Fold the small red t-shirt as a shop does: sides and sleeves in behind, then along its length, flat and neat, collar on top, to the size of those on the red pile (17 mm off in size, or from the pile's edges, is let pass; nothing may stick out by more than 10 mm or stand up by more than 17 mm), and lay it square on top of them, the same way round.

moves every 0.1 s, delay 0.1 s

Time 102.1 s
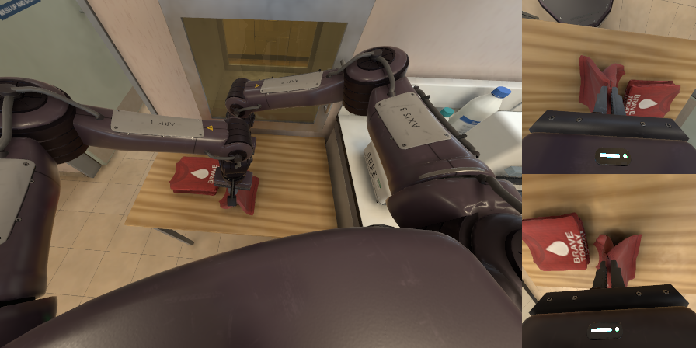C559 R473643350484599496599516493007e548546325 L471643317484599506402484507007e420541293

R489485499 L489486500500500502500e497485497
R490485499500500502500 L489485499500500502500e499479496
R490485499500500502500 L490484499500500502500e499482496
R491485500500500502500 L491484500500500502500e498481495
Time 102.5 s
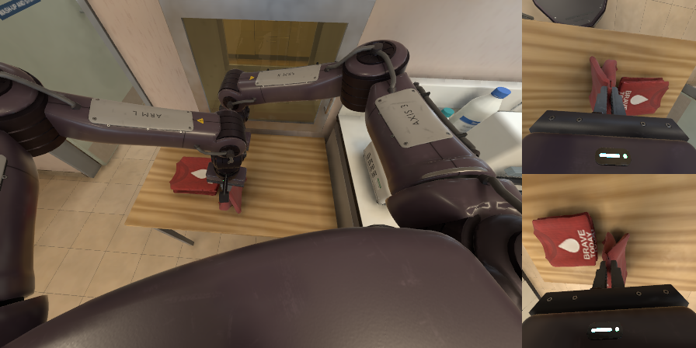C559 R468637350482598496598518493007e546544325 L466637317482598507402481507007e419534291

R491484500500500502500 L491484500500500502500e501479495
R492484499500500502500 L492484499500500502500e500482495
R492483499500500502500 L493483499500500502500e499486495
R493482499500500502500 L493483499500500502500e501484494
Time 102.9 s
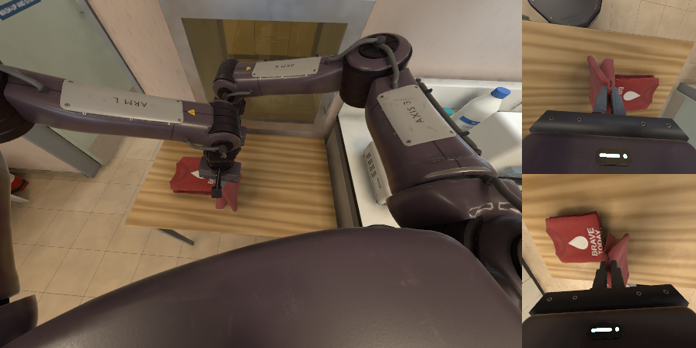C559 R464631351479598496598521493007e545542325 L462630317479598507403479507007e418526288

R493482499 L493483499500500502500e503480493
R493482499501500502500 L493482500500500502500e502483493
R493483500 L493482500500500502500e499488494
R495484500500500502500 L494484499500500502500
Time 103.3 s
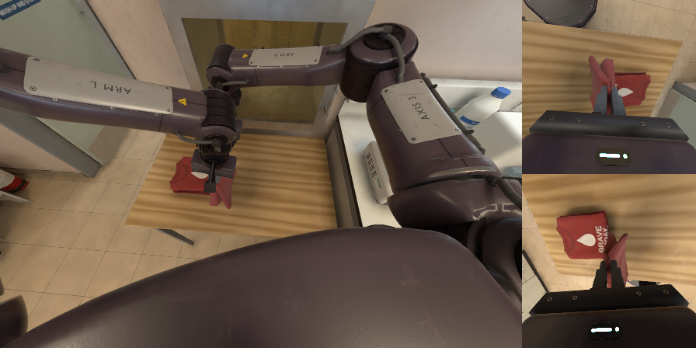C559 R461623351476597497597523493007e545538325 L459623318476597507403476507007e418518285

R494485499 L494485499
R496487499500500501500 L496487499500500501500e500491495
R496489499 L496489499e503489495
R498492499 L497492499500500501500e504490496
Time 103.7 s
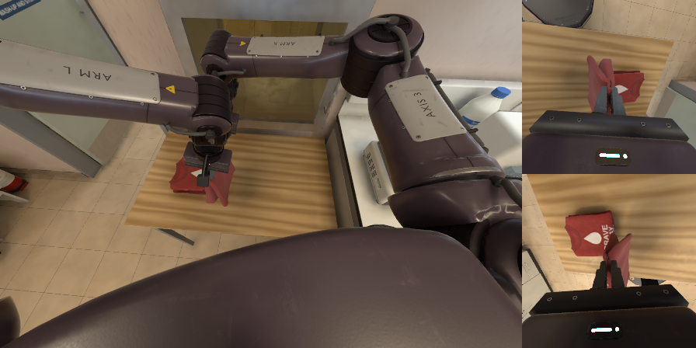C559 R459617351474597497597525493007e544536324 L457616318475597507404474507007e417513283

R498494499500500501500 L499494499e505492497
hold
R500498499 L500499499
hold
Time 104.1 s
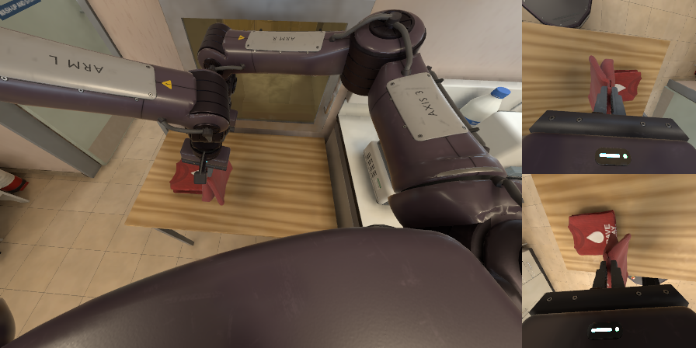C559 R458615351474596496596526493007e543535324 L456614318474596507404474507007e419510281

hold
hold
hold
L501499498
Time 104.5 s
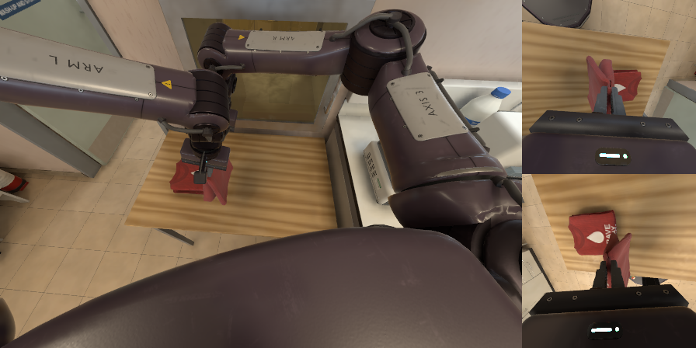C559 R458614351474596496596526493007e544535324 L456614318474596507404474507007e419510281

hold
hold
hold
hold
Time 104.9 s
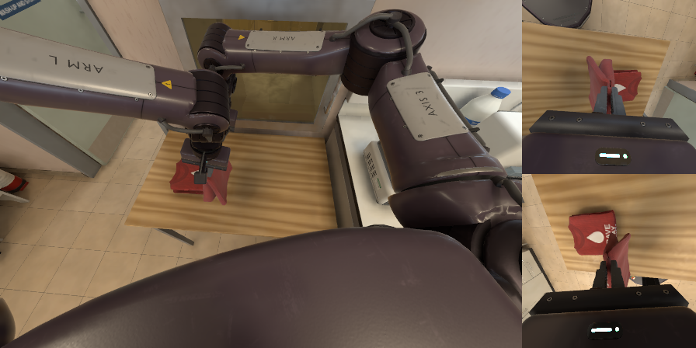C559 R458614351474596496596526493007e544535324 L456614318474596507404474507007e419510281

hold
hold
hold
hold
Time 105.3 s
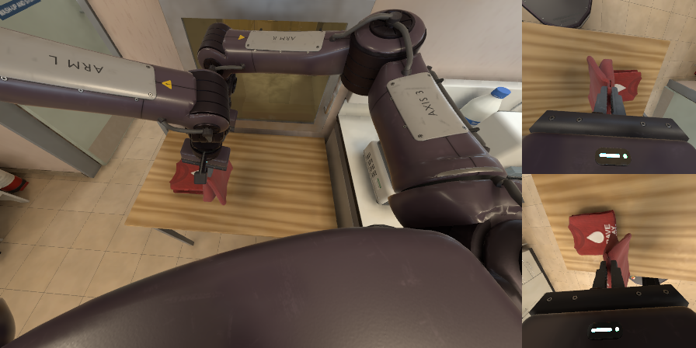C559 R458614351474596496596526493007e544535324 L456614318474596507404474507007e419510281

hold
B505505501
B513513502
B519519502
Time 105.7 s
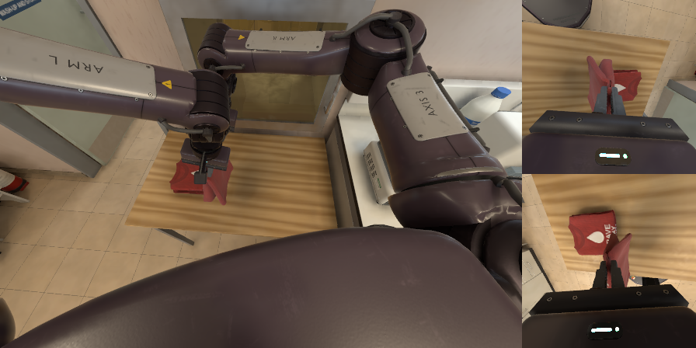C559 R457614351473596497596526493007e543535324 L456614318474596507404473507007e418510281

R495502501 L495502501500500500500 B519519502
B511511502
B503503501
B500500500
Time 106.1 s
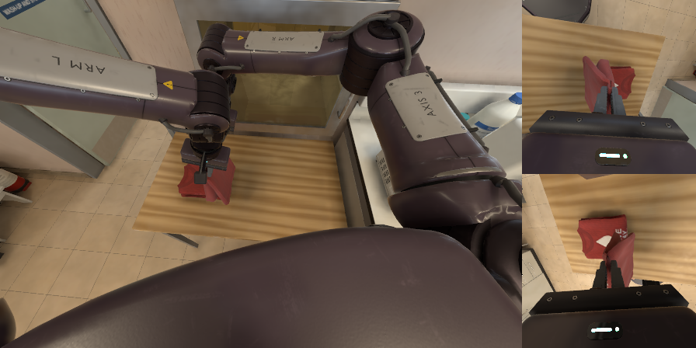C560 R458615351474597496597525493007e546535322 L457615318474596506404474507007e422510280

hold
B501501500
B503503501
B505505501
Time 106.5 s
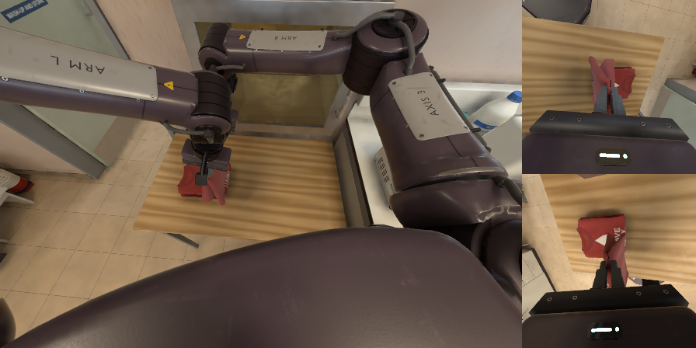C559 R457614351473596497596527493007e542535325 L456614318473596507404473507007e417510282

B505505500
B505505500
B505505501
B506506501
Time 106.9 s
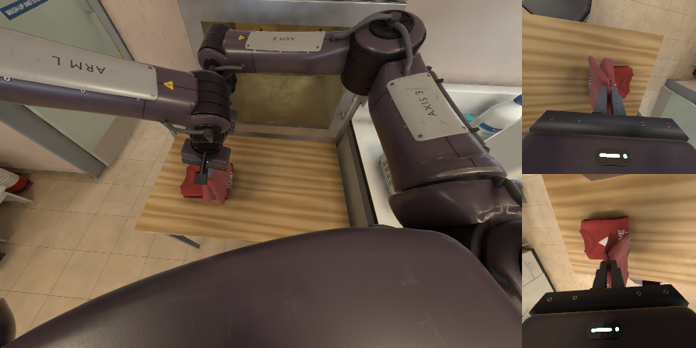C559 R458615351474596496596526493007e544535324 L456614318474596507404473507007e419510281

B506506501
B507507501
B507507501
B508508501
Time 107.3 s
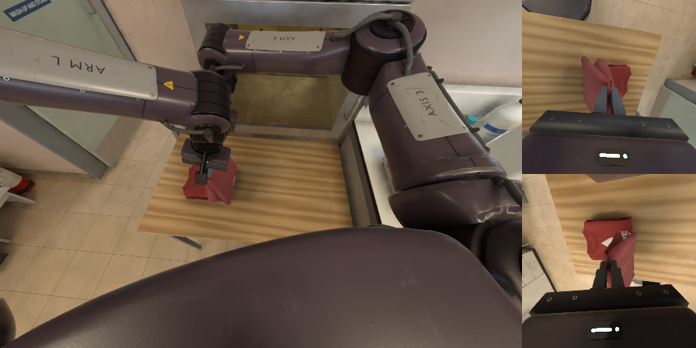C559 R458614351474596496596526493007e543535324 L456614318474596507404473507007e418510281

B507508501
B507507501
B507507501
B508507501
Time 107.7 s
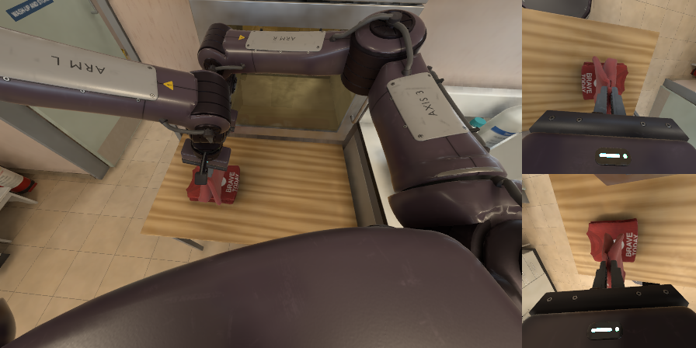C559 R458614351474596496596526493007e543535324 L456614318474596507404473507007e419510281

B508507501
B507507501
B506507501
L500499498 B506507500
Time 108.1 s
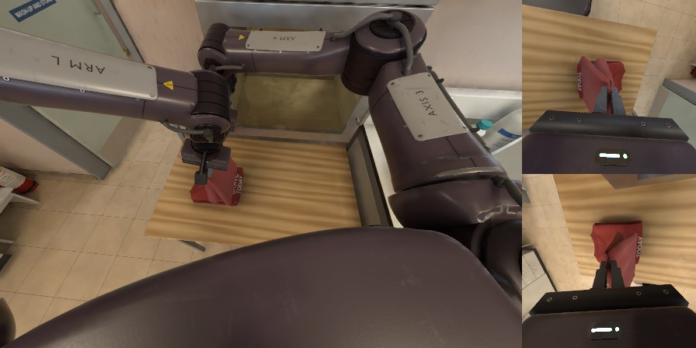C559 R458615351474596496596526493007e544535324 L456614318474596507404473507007e419510281

B506506501
B506506501
B505505501
B505505500
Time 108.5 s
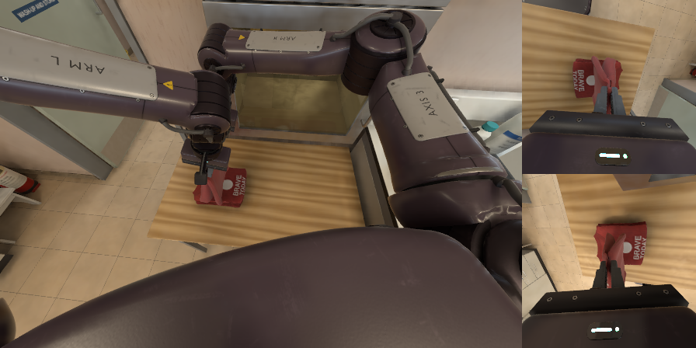C559 R458614351474596496596526493007e544535324 L456614318474596507404473507007e419510281

B504504500
B503503500
B502502501
B502502501
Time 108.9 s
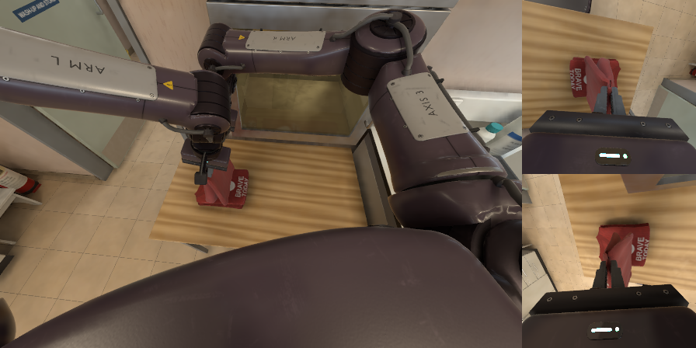C559 R458615351474596496596526493007e544535324 L456614318474596507404473507007e419510281

hold
hold
B501500500
B501501500
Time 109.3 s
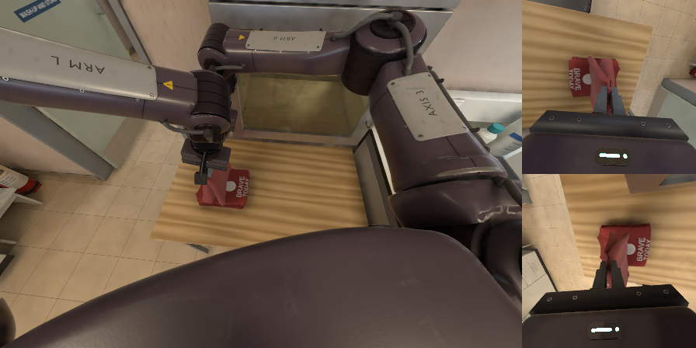C559 R458614351474596496596526493007e544535324 L456614318474596507404473507007e419510281

B502502500
B502502500
B503503500
B503503500
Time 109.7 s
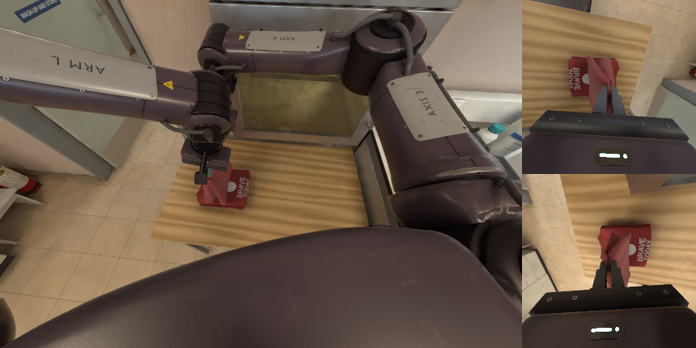C559 R458614351474596496596526493007e543535324 L456614318474596507404473507007e419510281

B503503501
B503503501
B504504500
B504504500
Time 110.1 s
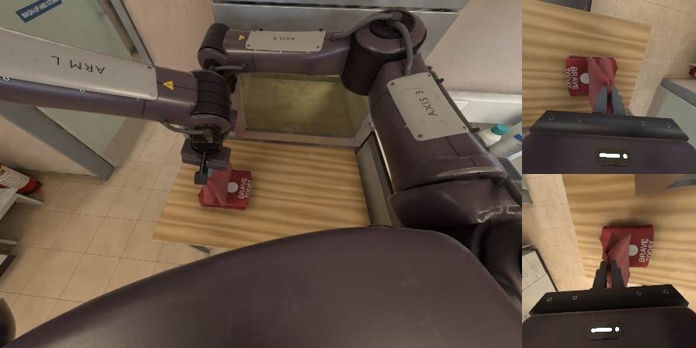C559 R458615351474596496596526493007e544535324 L456614318474596507404473507007e419510281

B503503501
B503503501
B503503500
hold
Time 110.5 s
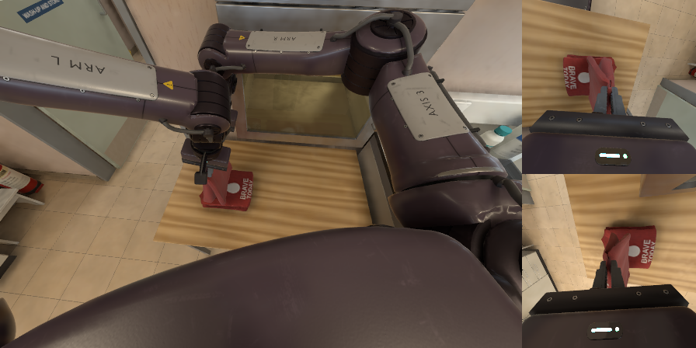C559 R458614351474596497596526493007e544535324 L456614318474596507404473507007e419510281

B501501500
hold
hold
hold
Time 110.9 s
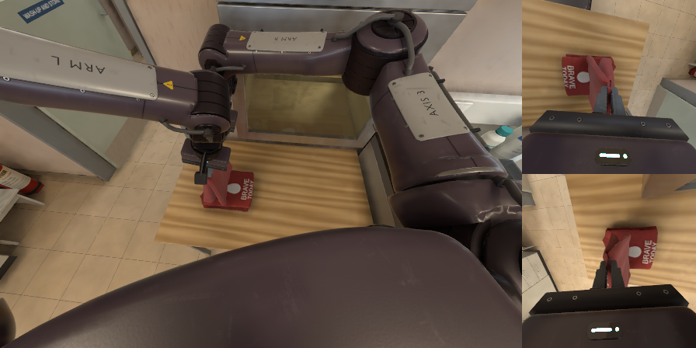C559 R458614351473596498596527493007e544535324 L456614318474596507404473507007e419510281

R500499499500500500500
hold
hold
hold
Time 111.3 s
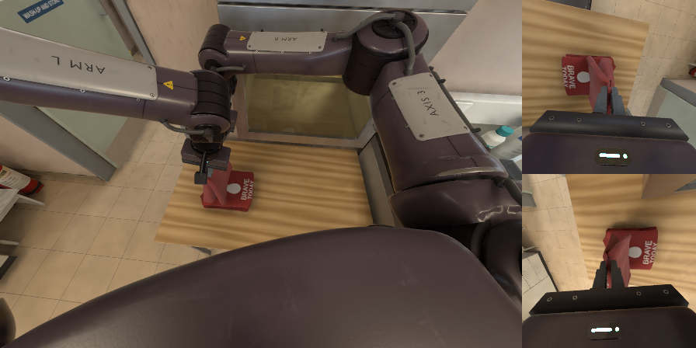C559 R457614351473596498596527492007e544535324 L456614318474596507404473507007e419510281

hold
hold
R501500499
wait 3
R497499499 L497499500
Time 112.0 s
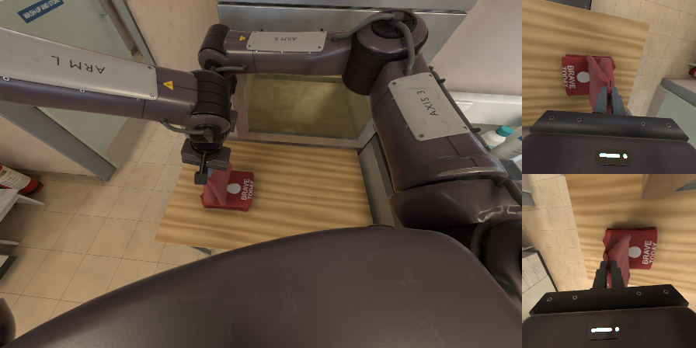C559 R458615351473596498596526493007e544535324 L456614318474596507404473507007e419510281

R492499500499500501500 L491499500500500501500
R487499500499500502500 L486500500
R484499500 L483500501500501501500
R483500501500500501500 L482500501500501502500
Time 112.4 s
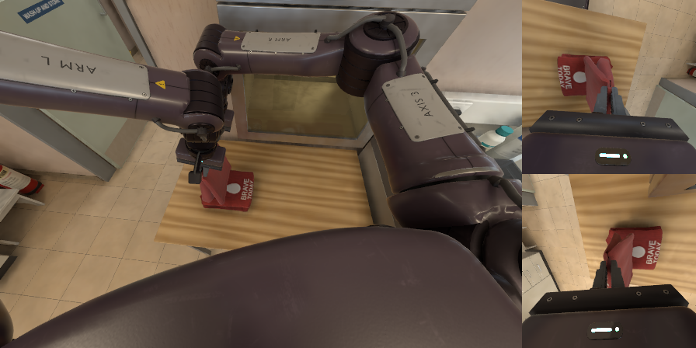C559 R453614352472596498596528492007e541535324 L451614318473596507404472507007e417510280

R483499501500500502500 L482499501
R484499500 L483498501501501502500
R485498500500501502500 L483499501
R485499500500501502500 L483499500500500502500
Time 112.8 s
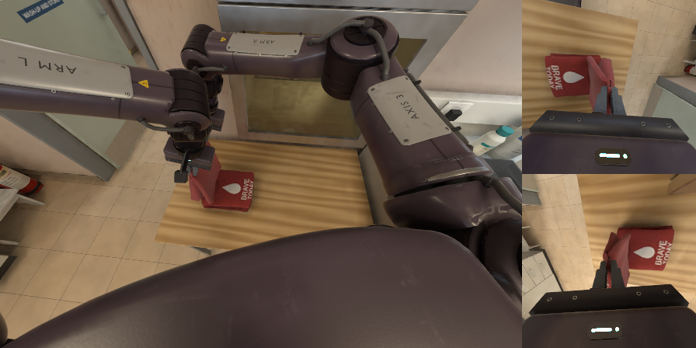C559 R446614352470595497595530492007e535536323 L444614319471595508405470508007e413509278

R485499501500500502500 L484499501500500502500e495498496
R485499501501500502500 L484500501e496498496
R485499501501500502500 L484500501500501502500
R485499501500501502500 L483499501
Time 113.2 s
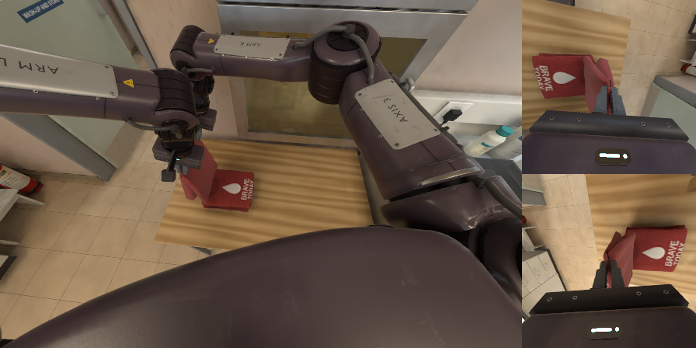C559 R439614353468595498594532492007e529537321 L436614320469595508406468508007e410509276

R484500500500501502500 L483500501501500502500
R483502500500500503500 L483502501501500503500
R482504500 L483504500
R484504501501500502500 L484505500500500502500
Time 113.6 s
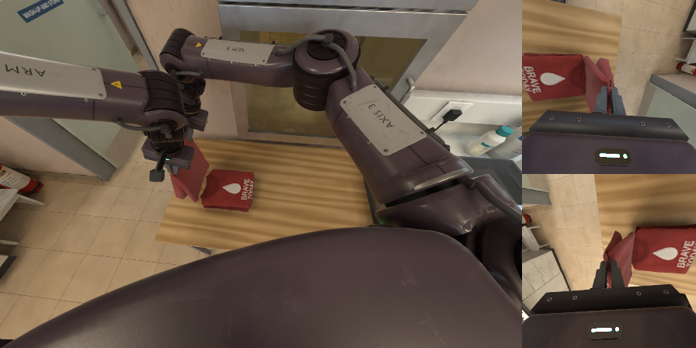C559 R431615354465593498593535491007e523539319 L428615321466594509407465509007e407509274

R486505500501500502500 L485505501500500502500
R489506500501500502500 L488505501500500502500
R492506500 L491506500
R496507500500500501500 L495507500501500501500
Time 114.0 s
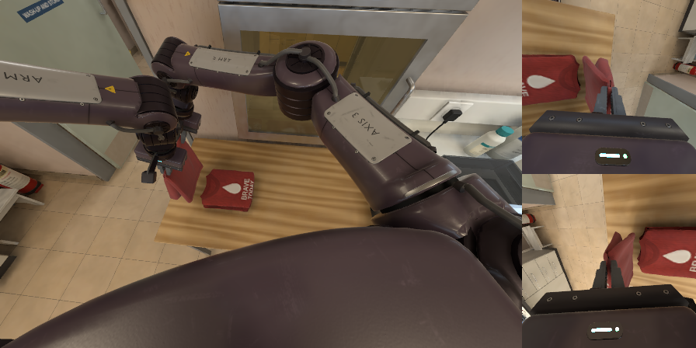C559 R424618355463593498592537492007e514542316 L421618322464593508408463509007e404511273

R498509499 L497509499
R498512498 L498512499e502506506
R499514499 L499514499e501510507
R500515499 L499515499e496517508
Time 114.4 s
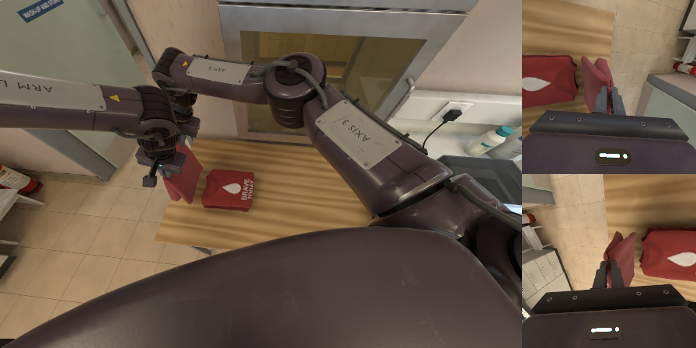C559 R423623355462593498592537492007e512545315 L420623322463593509408463509007e404513274

R501515499 L499515499e494519507
R501512499 L500513499
R502509498 L501510499
R503505498 L503505499
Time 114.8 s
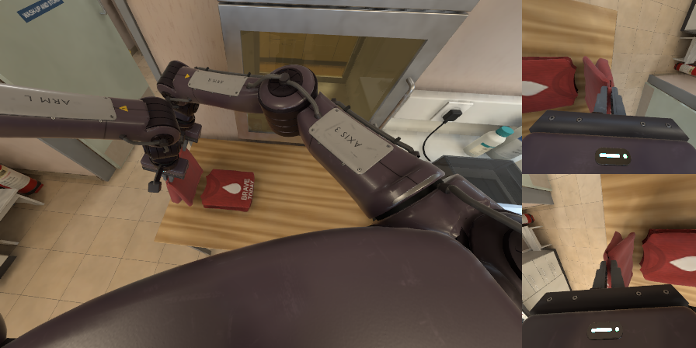C559 R422629355462593498592537492007e510548313 L419630322464593509408463509007e402519277

R506502498 L506502498
R509502498 L508501498
R512502498 L510502498500500501500
R514503497500500501500 L513503498
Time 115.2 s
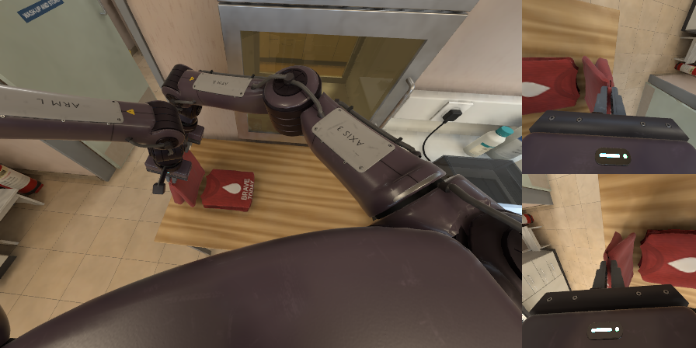C559 R424631355462593498592537492007e512549315 L421631322463593509408463509007e403520278

R517504497 L516504498
R519505497500500501500 L518505498500500501500
R519505497 L518505498
R518505497 L518505497
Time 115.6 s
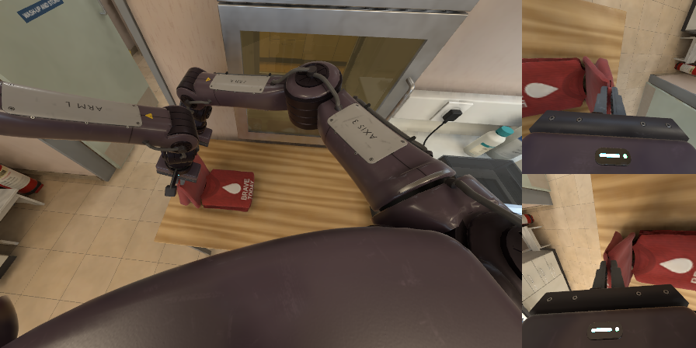C559 R431633354461592498592539492007e521550319 L428633321462592509408462509007e407522282

R517506497500500501500 L517506497
R517506497 L516506497500500501500
R517507497 L516507497e515506509
R516507497 L517508498e516506509
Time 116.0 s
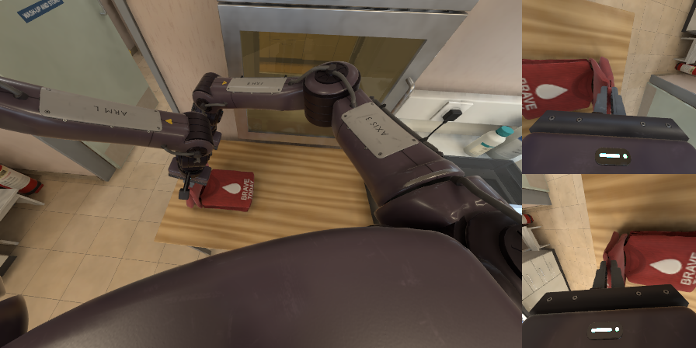C559 R438636353461592499592539492007e530551323 L435636320462592509408461509007e412525286

R516508497 L516508498
R516509498500500501500 L515509497
R515510498 L515509497
R515509497 L515509498
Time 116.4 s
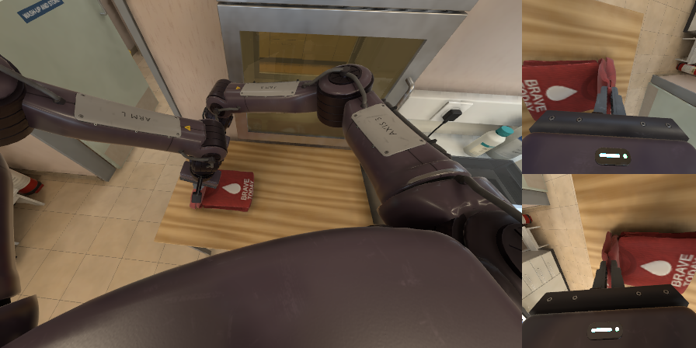C559 R445641353460592499591540491007e537553324 L441641319461592509408461509007e418528289

R515509497 L515510498
R512507498 L512508497
R506503498
R501500498
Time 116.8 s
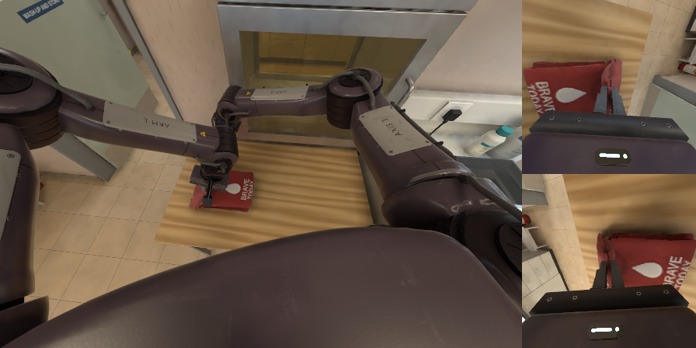C559 R450644352460592498591540492007e543555325 L447644319461592509409461509007e423532292

L499499499
hold
L500499499500500501500
hold
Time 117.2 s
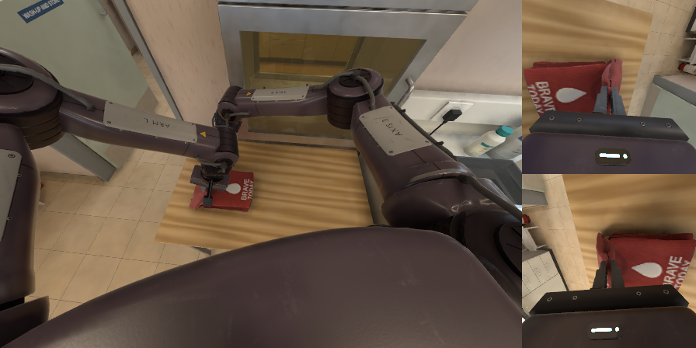C559 R450644352460592498591540492007e543555325 L447644319461592509408461509007e423532292

hold
R502500499 L502500499
R504501498 L504502498501500501500
R507503498500501501500 L506503498
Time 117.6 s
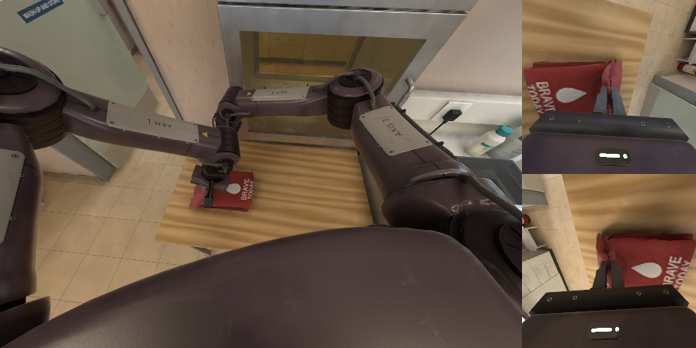C559 R451645352460592498591540492007e543555325 L448645319460591509409460509007e425533292

R509504498 L508504498
R513507499 L510505498
R515508499 L511505498
R517510499e516505500 L512505498
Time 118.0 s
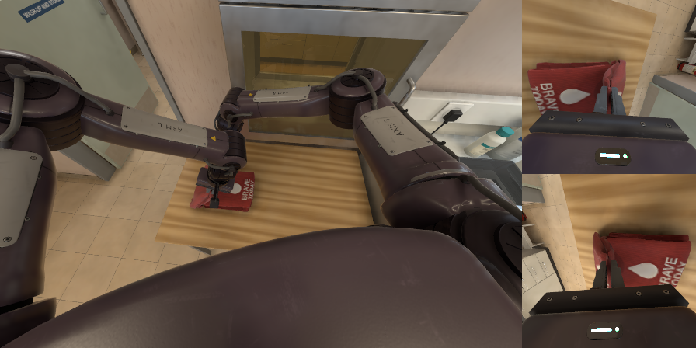C559 R453646352462592498592538495007e545555325 L451647319460591509409459509007e428534293

R518511499498505505500 L513506499
R520512498 L514506499500500501500
R518510500 L514506498
R514507501 L512506499e512504502
